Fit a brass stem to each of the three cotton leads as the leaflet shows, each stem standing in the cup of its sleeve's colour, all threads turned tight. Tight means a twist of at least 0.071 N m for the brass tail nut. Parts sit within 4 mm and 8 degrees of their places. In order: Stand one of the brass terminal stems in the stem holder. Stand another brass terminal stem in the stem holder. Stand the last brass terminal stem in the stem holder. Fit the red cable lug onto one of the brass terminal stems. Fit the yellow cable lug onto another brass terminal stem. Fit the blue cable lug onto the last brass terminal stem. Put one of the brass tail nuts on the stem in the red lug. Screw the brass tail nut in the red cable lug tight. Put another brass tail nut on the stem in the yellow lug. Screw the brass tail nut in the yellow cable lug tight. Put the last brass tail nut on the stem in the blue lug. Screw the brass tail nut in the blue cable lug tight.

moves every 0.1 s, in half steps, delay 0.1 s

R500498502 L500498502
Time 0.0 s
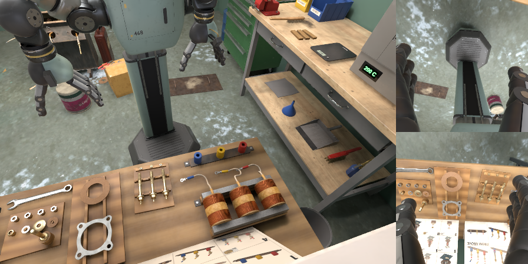C550 R414603363500600500591500542126t500425645i523574647m500574647r477574647e356521411 L506605422500600501409500459126t500576645i523426647m500426647r477426647e557520477

Ri500503499r500503499
Ri500511495r500511495 L500500504
R500498504i500517491r500517491
Ri500520489r500520489
hold
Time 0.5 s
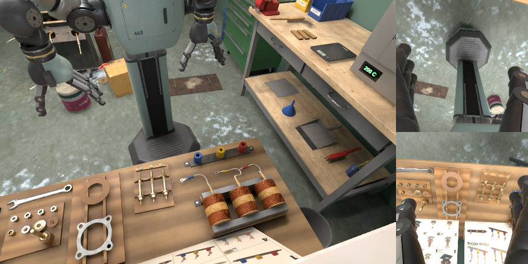C550 R414603363500600501591500542126t500425645i523582643m500574647r477582643e356521411 L506605422500600501409500459126t500576645i523426647m500426647r477426647e557520477

Ri500513491r500513491
Ri500507494r500507494
hold
Ri500504496r500504496
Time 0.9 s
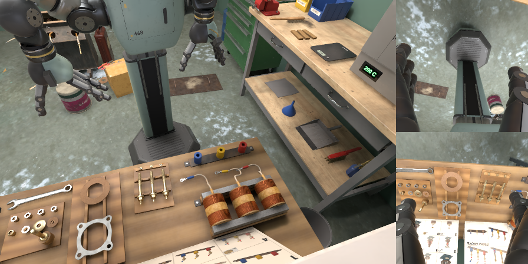C550 R414603363500600501591500542126t500424645i523599632m500574647r477599632e356521411 L506605422500600501409500459126t500576645i523426647m500426647r477426647e557520477

Li500498499r500498499
Li500490495r500490495
Li500483491r500483491
Li500478487r500478487
Li500484490r500484490
Li500489492r500489492
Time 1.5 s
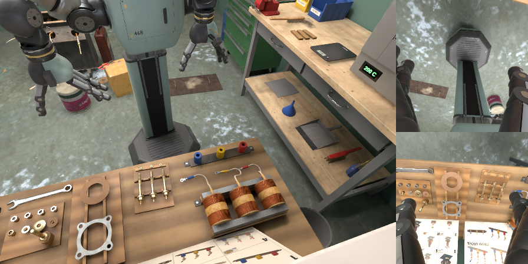C550 R414603363500600501591500542126t500424645i523599633m500574647r477599633e356521411 L506605422500600501409500459126t500576645i523412639m500426647r477412639e557520477

Li500493494r500493494
Li500494496r500494496
hold
R500496504 L500496502
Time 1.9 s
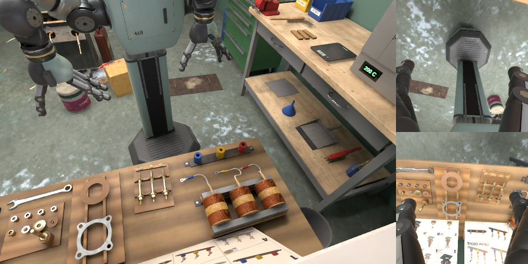C550 R414603363500600501591500542126t500424645i523599633m500574647r477599633e356521411 L506605422500600501409500459126t500576645i523400631m500426647r477400631e557520477

R500486504e504488498 L500486502e500488498
R500474502e504474498 L500474504e500474498
R500462502e504462496 L500462504e500464498
R500452504e504458498 L500454504e500460498
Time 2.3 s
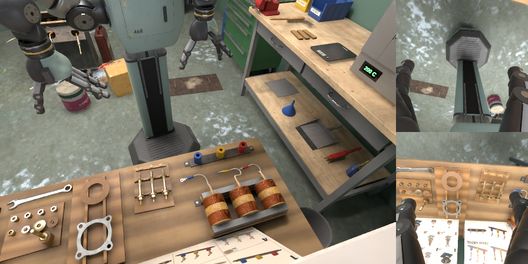C550 R414600363500600501591500542126t500424645i523599633m500574647r477599633e356518411 L506602421500600501409500459126t500576645i523398629m500426647r477398629e556517477

R500444504e506454502 L500446502e498456502
R502448502e506454502 L500450502e498456500
R500458504e506458498 L500458504e500460498
R500460502e504460496 L500458502e500460498
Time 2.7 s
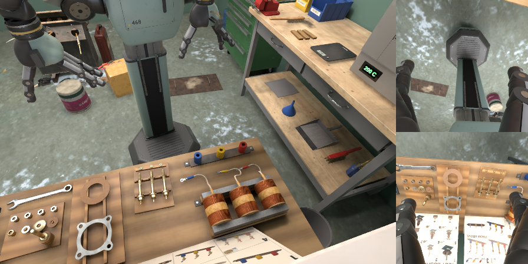C550 R414589363500600501591500542126t500424645i523599633m500574647r477599633e357508412 L506591422500600501409500459126t500576645i523398629m500426647r477398629e556507478

R500462502e504462496 L502462502e500462498
R500460502e504460498 L500460502e500462498
R500460504e504462498 L500462504e500462496
R500458504e504460496 L500460504e500462498
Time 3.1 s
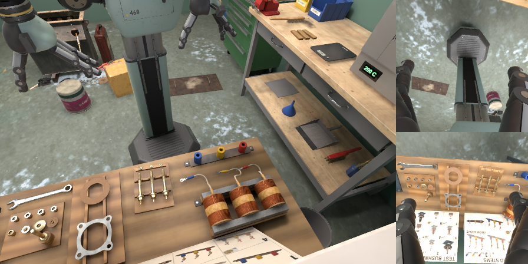C550 R414581363500600501591500542126t500424645i523599633m500574647r477599633e357499412 L506583421500600501409500459126t500576645i523398629m500426647r477398629e556498478

R500458504e504460496 L500458504e500460498
R500460504e504460496 L500460502e500462496
R500460504e504460498 L500460502e500460496
R500458502e504458498 L500458502e500460498
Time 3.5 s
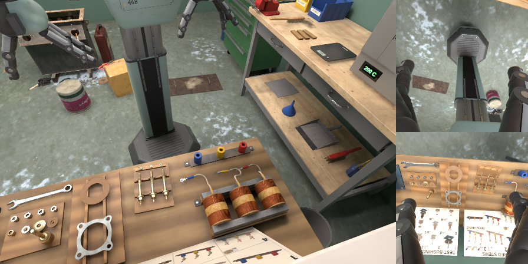C550 R414572363500600501591500542126t500424645i523599633m500574647r477599633e356491412 L506574422500600501409500459126t500576645i523398629m500426647r477398629e556490478

R500458502e504460496 L500458504e500460498
R502458504e504460496 L500458504e500460498
R502462504e504462496 L500464504e502462496
R500472504e502466494 L500474504e503468494
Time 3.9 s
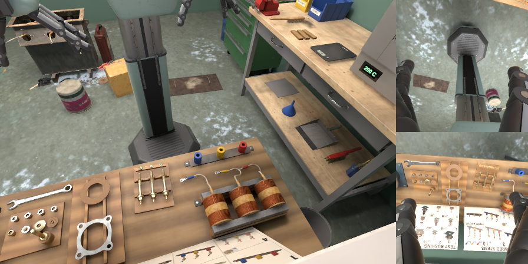C550 R414563363500600501591500542126t500424645i523599633m500574647r477599633e356482412 L506565422500600501409500459126t500576645i523398629m500426647r477398629e556481478

R500486504e502480494 L502486504e502482494
hold
R500498502 L500500502
hold
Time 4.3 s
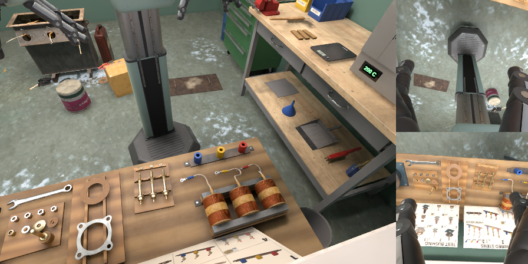C550 R414560363500600501591500542126t500424645i523599633m500574647r477599633e356477411 L506562422500600501409500459126t500576645i523398629m500426647r477398629e557476477

hold
hold
B502497502
B506490508
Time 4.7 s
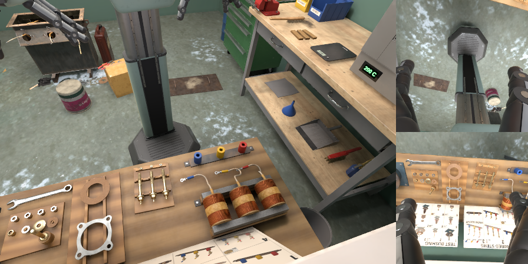C550 R414560363500600501591500542126t500424645i523599633m500574647r477599633e356477411 L506562421500600501409500459126t500576645i523398629m500426647r477398629e557476477

B513479517
B519469524
B525460531
B529454536
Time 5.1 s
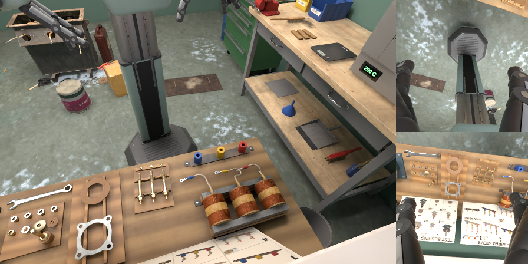C550 R417559353500600500588500547126t500424645i523599633m500574647r477599633e355477399 L505562416500600500411500454126t500576645i523398629m500426647r477398629e552476474

B533450540
B535447543
B535447543
B533448542
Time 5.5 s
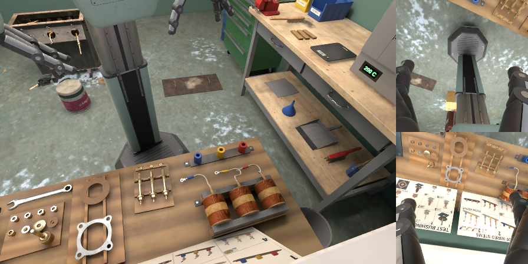C550 R420560326500600501582500558126t500424645i523599633m500574647r477599633e355477368 L500562400500600501418500443126t500576645i523398629m500426647r477398629e541476466

B531451540
B528457535
B524463529
B518471523
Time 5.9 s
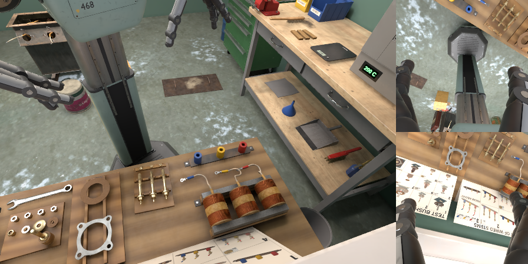C550 R428560304500600501575499567126t500424645i523599633m500574647r477599633e358477337 L499562387500600501425500434126t500576645i523398629m500426647r477398629e532476457

B511481515
B505491507
hold
hold
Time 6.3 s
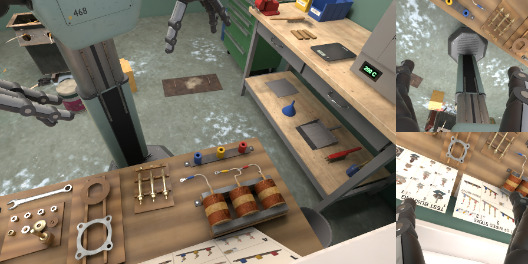C550 R431560297500600501572500569126t500424645i523599633m500574647r477599633e360477324 L499562382500600501427500431126t500576645i523398629m500426647r477398629e528476453

hold
hold
hold
hold
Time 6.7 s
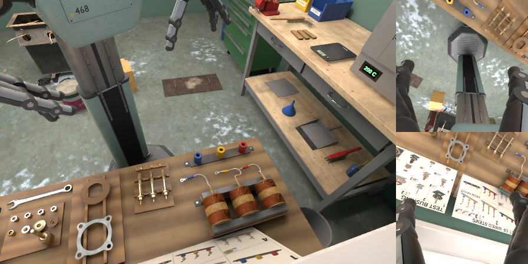C550 R431560298500600500572500569126t500424645i523599633m500574647r477599633e360477324 L499562383500600500427500431126t500576645i523398629m500426647r477398629e528476452

hold
hold
hold
hold
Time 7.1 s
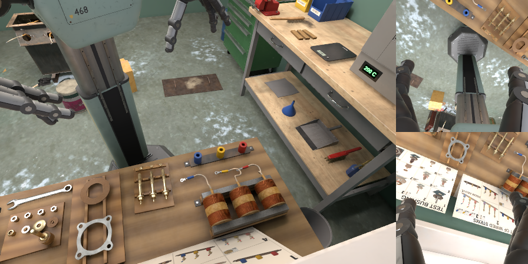C550 R431560297500600501572500569126t500424645i523599633m500574647r477599633e360477324 L499562383500600501427500431126t500576645i523398629m500426647r477398629e528476452

hold
R500498500500498498500
R498496500500496496500
R494494500502494494500
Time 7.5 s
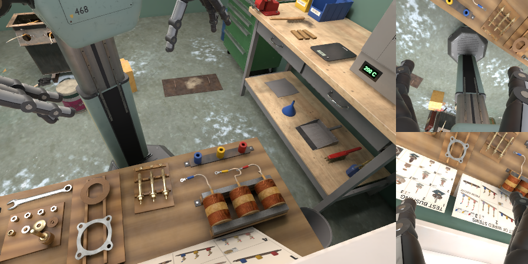C550 R431560297501600501571499570126t500424645i523599633m500574647r477599633e360477324 L499562383500600501427500431126t500576645i523398629m500426647r477398629e528476452

R494490500502492494500e487498507
R494488500501488490500e483496511
R496486502501486488500e475500510
R494486500501484486500e471504510
